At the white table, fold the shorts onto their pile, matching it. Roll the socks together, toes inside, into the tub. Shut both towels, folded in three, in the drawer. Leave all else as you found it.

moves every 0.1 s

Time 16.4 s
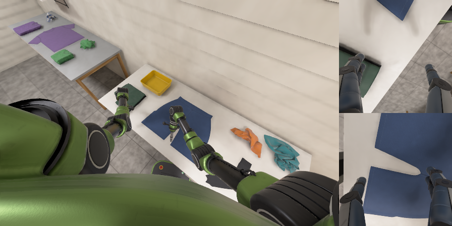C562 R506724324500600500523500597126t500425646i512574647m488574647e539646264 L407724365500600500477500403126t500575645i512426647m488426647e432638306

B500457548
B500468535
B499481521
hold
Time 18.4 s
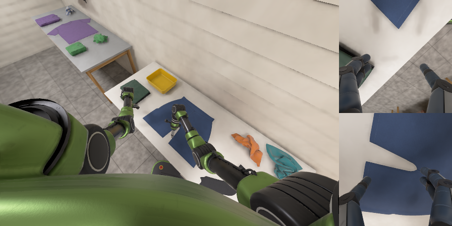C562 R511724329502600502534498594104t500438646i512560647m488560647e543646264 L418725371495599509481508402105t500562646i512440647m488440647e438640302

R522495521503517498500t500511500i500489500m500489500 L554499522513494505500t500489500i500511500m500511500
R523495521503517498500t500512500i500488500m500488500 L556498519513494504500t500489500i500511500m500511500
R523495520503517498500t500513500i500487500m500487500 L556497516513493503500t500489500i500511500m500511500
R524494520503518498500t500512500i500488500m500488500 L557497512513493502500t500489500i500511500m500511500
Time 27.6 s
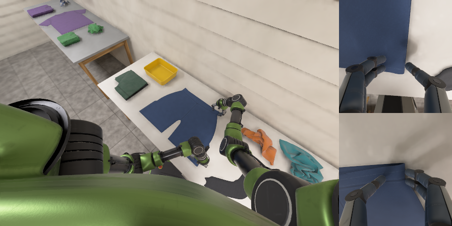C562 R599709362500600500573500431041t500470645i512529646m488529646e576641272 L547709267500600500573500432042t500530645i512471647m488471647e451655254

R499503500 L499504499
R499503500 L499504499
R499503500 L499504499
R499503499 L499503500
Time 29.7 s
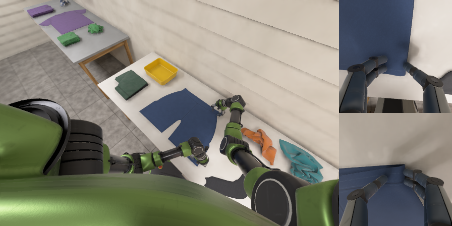C562 R599711363500600501573501432034t500474645i512525646m488525646e577640274 L547711268500600500573500432033t500524645i512475647m488475647e452655254

R498503500 L497502501t500495500i500505500m500505500
R498503500t500505500i500496500m500496500 L497502501t500495500i500505500m500505500
R498503500i500496500m500496500 L497503501t500495500i500505500m500505500
R497503500t500504500i500496500m500496500 L497502501t500495500i500505500m500505500
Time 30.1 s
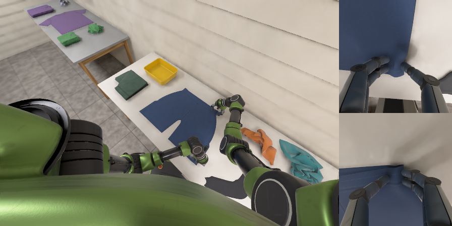C562 R598711364500600501573501432026t500478645i512521646m488521646e576640274 L546711269500600500573500432022t500519646i512479646m488479646e451655254

R497503500t500499500i500496500m500496500 L497502501t500495500i500505500m500505500
R497503500i500496500m500496500 Lt500495500i500505500m500504500
R497503501i500496500m500495500 L498503501t500495500i500505500m500505500
Ri500496500m500495500 L497503501t500495500i500505500
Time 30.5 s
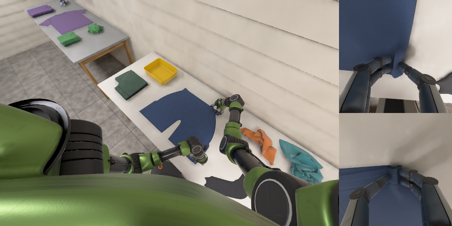C562 R598711365500600501573501431021t500479644i512517646m488517647e576640275 L545711269500600500573500432012t500513646i512484646m488484646e450655254

R497502501i500496500m500495500 Lt500495500i500505500m500504500
R497502501i500495500m500495500 L497502501t500494500i500505500m500504500
R496503501m500495500 L497503501t500494499i500505500m500504500
R496503501i500495500m500494500 L497503501t500494499i500505500m500504500
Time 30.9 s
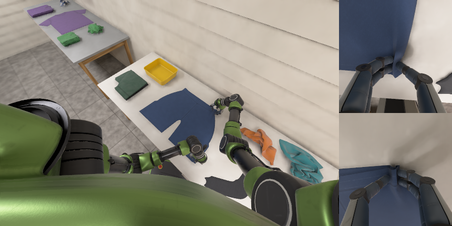C562 R597711365500600500573500431016t500479644i512513647m488513647e576639275 L545711270500600500573500432005t500509646i512487647m488487646e450655254

Ri500495500m500494500 L497503500t500498499i500505500m500505500
R498502500i500495500m500494500 Li500506500m500505500
Ri500495500m500494499 Li500501500m500505500
Ri500495500m500494499 Lm500506500
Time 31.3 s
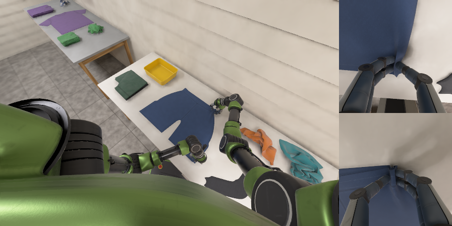C562 R597711366500600500573500431011t500479644i512507647m488508647e576639275 L544711270500600500573500432002t500509646i512490647m488490647e450655254

Ri500495500m500494500 L499503499m500503499
R499503499i500495500m500494500 Lt500489495i500509497m500508497
Rt500502500i500497498m500496498 L499502499t500479489i500517493m500516493
Rt500514496i500489495m500489494 L499502499t500473483i500522489m500521489
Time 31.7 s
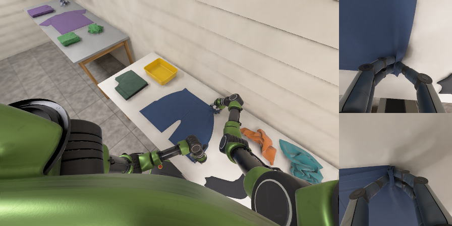C562 R597711366500600500573500432007t500479645i512503647m488503647e576639276 L544711270500600500573500432000t500507645i512492646m488491647e450655254

Rt500524490i500483490m500483490
R499502499t500525488i500481489m500481489
Ri500482490
hold
Rt500522490m500482490
L499501499
R499498499 L499497499
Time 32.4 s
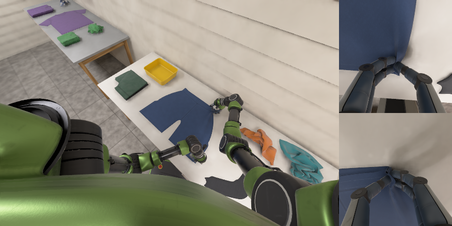C562 R596712365500600500573500432000t500483643i512500645m488501645e576639275 L544711270500600500573500432000t500506645i512492646m488492646e450655254

R499495499499499500500 L498492499500499500500
R498490500499498499500 L497485500500498500500
R498486501500496499500 L496479501500497500500t500476485
R497483502500496499500 L495475502500496500500
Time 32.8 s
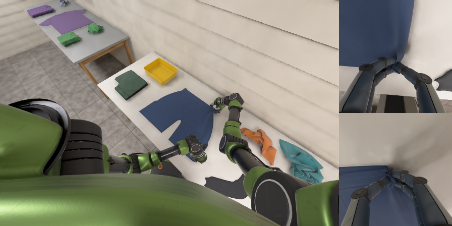C562 R596709365500600499574499433000t500484643i512500645m488501645e575639275 L543707270500600500574500433000t500505644i512492646m488493646e448655253

R497482502500496500500 L495474503500496500500
R496483502500496500500 L494474504500496500500
R496483503500496500500 L494474504500496500500
R495484503500496500500 L493474504500496500500
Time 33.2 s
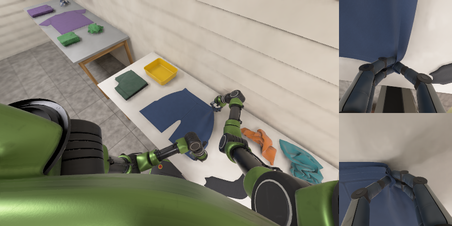C562 R595704366500600500577499437000t500484643i512500645m488501645e575639276 L542699272500600500577500437000t500505644i512492646m488493646e448655253

R495484504500496500500 L493475505500496500500
R494484504500496500500 L492475506500496501500
R494484504500496500500 L492475506500496501500
R494485504500496500500 L491475507500496500500
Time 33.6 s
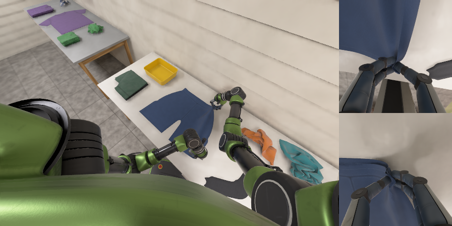C562 R594699368501600500580499441000t500484643i512500645m488501645e575638277 L540690274500600500580500441000t500505644i512492646m488493646e448655253

R494485505500496500500 L490476507500496500500
R493486505500496500500 L489477508500496500500
R492486506500497500500 L489478509500497500500
R492487506500497500500 L489478509500497500500
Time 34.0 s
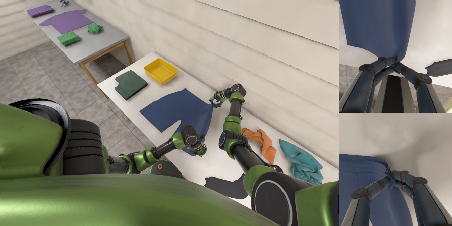C562 R591694370501600500583499444000t500484643i512500645m488500645e575637279 L536682277500600500583500444000t500505644i512492646m488493646e447655253

R492487506500497500500 L488479510500497500500
R493489505500497500500 L489482508500497501500
R494491504500497500500 L491486507500497501500
L495491503
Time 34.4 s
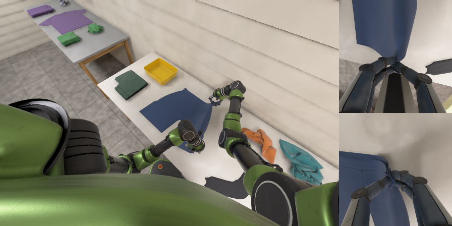C562 R589691371501600500585499447000t500484643i512500645m488500645e574636281 L533677280500600500585500447000t500505644i512492646m488493646e448655253

R498497501
L499498499501500500500
L499499499
hold
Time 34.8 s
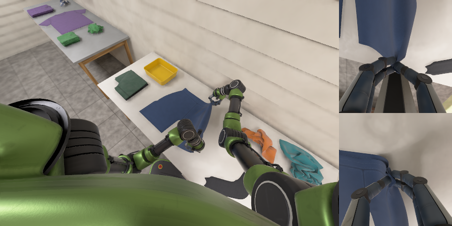C562 R589690372501600500585499448000t500484643i512500645m488500645e574635282 L532675280500600500585500448000t500505644i512492646m488493646e448655253

hold
hold
B501502499
B502507497
B505515493
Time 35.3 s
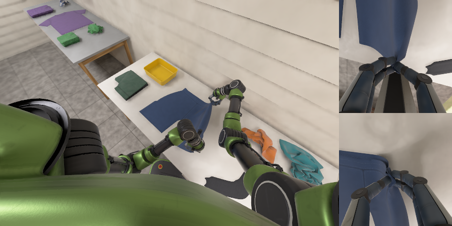C562 R589690372500600500585500448000t500484643i512500645m488500645e574635282 L532675281500600500585501448000t500505644i512492646m488493646e447655253

B508523489
B511531486
B513538483
B516545479
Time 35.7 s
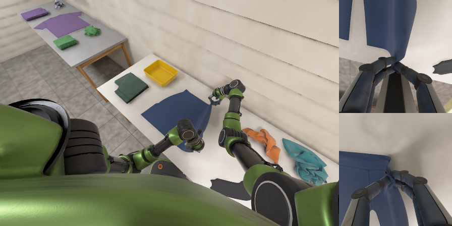C562 R588690373500600500585499448000t500484643i512500645m488500645e572635283 L532675281500600500585501448000t500505644i512492646m488493646e445655255

B519551476
B521557474
B522561472
B523565469
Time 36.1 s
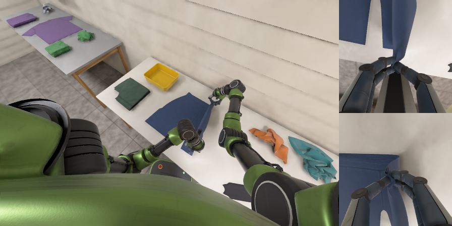C562 R589690372500600500585499448000t500484643i512500645m488500645e574635282 L532675281500600500585500448000t500505644i512492646m488493646e447655253

B525567468
B526570467
B526571467
B526571467
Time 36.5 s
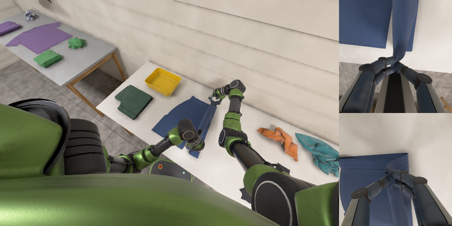C562 R589690372500600500585499448000t500484643i512500645m488500645e574635282 L532675281500600500585500448000t500505644i512492646m488493646e448655253

B526569468
B525568468
L500500499 B524565469
B522562471
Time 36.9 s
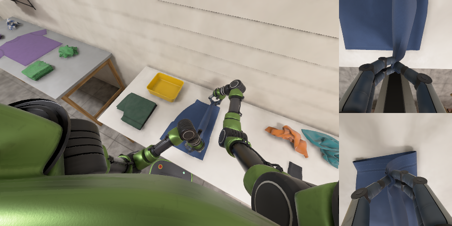C562 R589690372501600500585499448000t500484643i512500645m488500645e575635281 L533675280500600500585500448000t500505644i512492646m488493646e448655253

B521557474
B518552476
B516546479
B514539482
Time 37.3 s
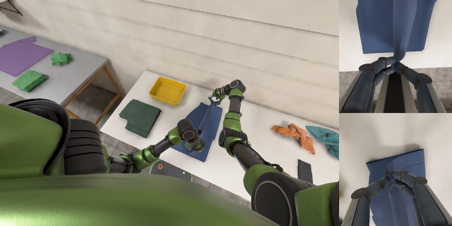C562 R589690372501600500585499448000t500484643i512500645m488501645e574635282 L533675280500600500585500448000t500505644i512492646m488493646e447655254

B512532485
B509524488
B505516492
B502508496
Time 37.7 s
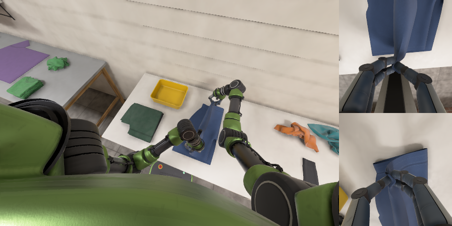C562 R589690372501600499585499448000t500484643i512499645m488501645e575635281 L533675280500600500585500448000t500505644i512492646m488493646e449655252

hold
hold
hold
hold
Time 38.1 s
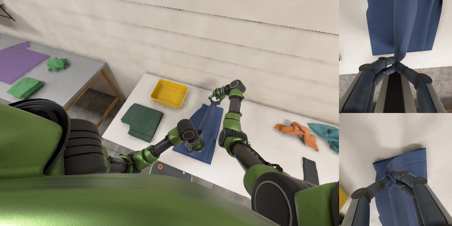C562 R589690372500600500585499448000t500484643i512499645m488501645e574635282 L532675280500600500585500448000t500505644i512492646m488493646e447655253

hold
hold
hold
hold
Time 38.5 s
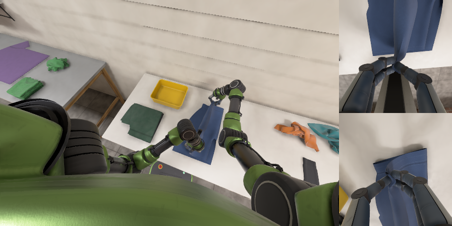C562 R589690372501600500585499448000t500484643i512499645m488501645e574635281 L533675280500600500585500448000t500505644i512492646m488493646e448655253

R502497498500500499500 L504496497499500497500
R505495497500499499500 L509493496498499494500
R509493496499498498500 L516488494496498490500
R511491495499498497500 L521484492494497487500
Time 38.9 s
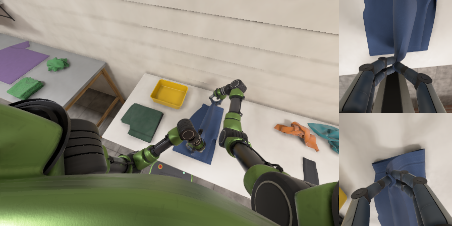C562 R590689372502600499586498449000t500484643i512499645m488501645e575635281 L535673279505600498586495448000t500505644i512492646m488493646e448655253

R513489495498497496500 L525482491493497485500
R514489494498497496500 L526482490493497484500
R514488494498497496500 L527482490493497483500
R514489494499498496500 L527482490493497483500
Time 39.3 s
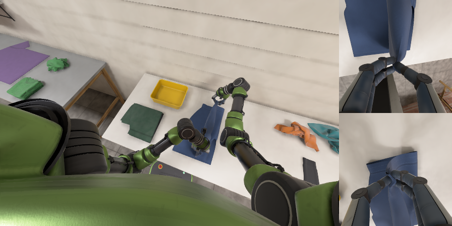C562 R595686370506600498587494451000t500484643i512500645m488501645e576634282 L543668277520598492585478452000t500505644i512492646m488493646e448655253

R514489494499498496500 L526482489493496483500
R515489494498497496500 L526482489493496483500
R515489494498497496500 L526482489493496483500
R514489494498497496500 L526482490493497483500
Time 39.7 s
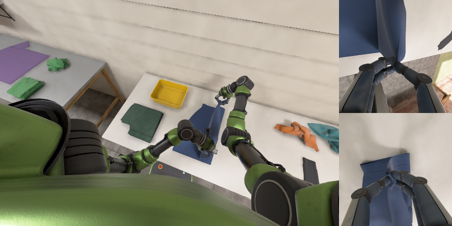C562 R601683368511599496588489455000t500484643i512500645m488500645e577634283 L554661273541590485580456459000t500505644i512492646m488493646e447655253

R511490495 L522485492494498486500
R508492496499498497500 L517488493495498489500
R505495497 L510492496497499493500
L504496497
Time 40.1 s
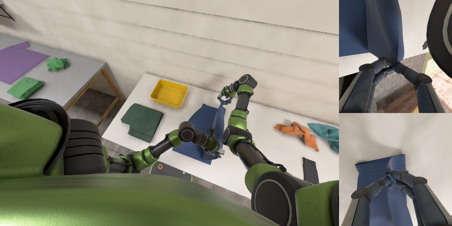C562 R604680367514599495589485457000t500484643i512500645m488500645e578633283 L561657271553582480574443464000t500505644i512492646m488493646e447655252

hold
hold
hold
hold
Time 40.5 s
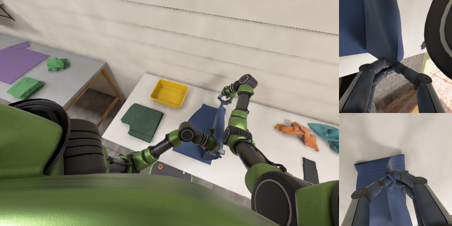C562 R604680367514599495589485457000t500484643i512500645m488500645e578633283 L561657271554582480574442464000t500505644i512492646m488493646e447655252

hold
hold
hold
hold
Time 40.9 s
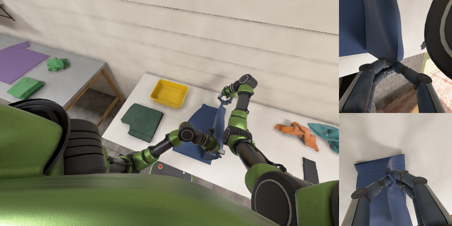C562 R604680367514599495589485457000t500484643i512500645m488500645e578633283 L561657271554582480574442464000t500505644i512492646m488493646e447655252

hold
hold
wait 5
R501498498501500501500 L500496498500500499500
R503497497501500503500 L502492498499500497500
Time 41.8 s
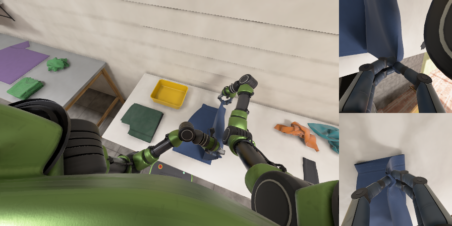C562 R605680366514599495589486457000t500484643i512500645m488500645e578633283 L562656270555581480573442464000t500505644i512492646m488493646e447655252

R506495496502500505500 L504486497498500495500
R509494496502500507500 L506482497498500494500
R511494495503500508500 L506479497498500493500
R511494495503501508500 L506479497498500493500
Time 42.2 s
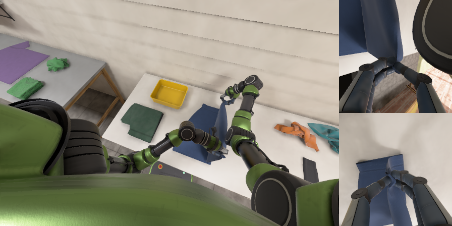C562 R608679365506600498590494457000t500484643i512500645m488500645e581633282 L564651270560577478569436466000t500505644i512492646m488493646e448655253

R509495496503501507500 L505481497498500493500
R507495497502500505500 L504485497498500495500
hold
hold
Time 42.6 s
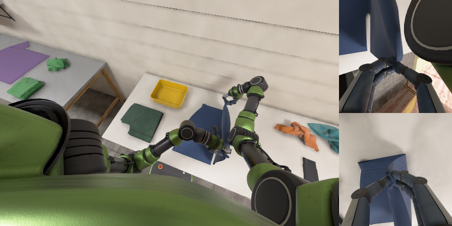C562 R610677365500600500590500457000t500484643i512500645m488500645e584632282 L566646269564573477566432467000t500505644i512492646m488493646e448655253

L499498499
hold
R499499499
hold
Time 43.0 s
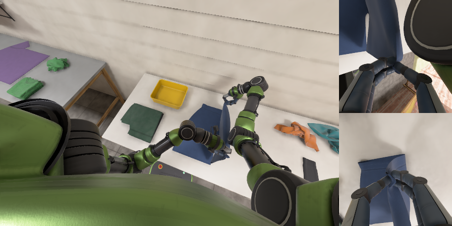C562 R610677365500600500590500457000t500484643i512500645m488500645e584632281 L566646269564573477566432467000t500505644i512492646m488493646e449655253

hold
hold
hold
hold
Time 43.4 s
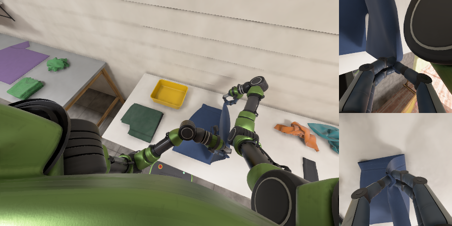C562 R610677364500600500590500457000t500484643i512500645m488500645e584632281 L566646269564573477566432467000t500505644i512492646m488493646e449655253

hold
hold
hold
hold
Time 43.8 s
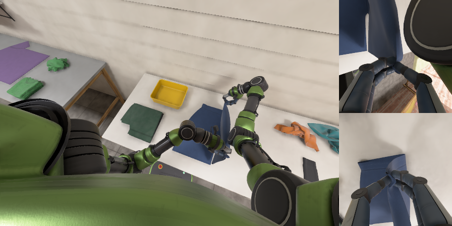C562 R610677364500600500590500457000t500484643i512500645m488500645e584632281 L566646269564573477566432467000t500505644i512492646m488493646e449655253

hold
hold
hold
hold
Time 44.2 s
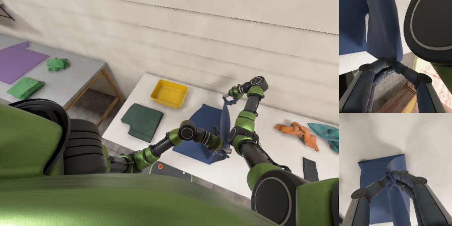C562 R610677364500600500590500457000t500484643i512500645m488500645e584632281 L566646269564573477566432467000t500505644i512492646m488493646e449655253

hold
hold
hold
hold
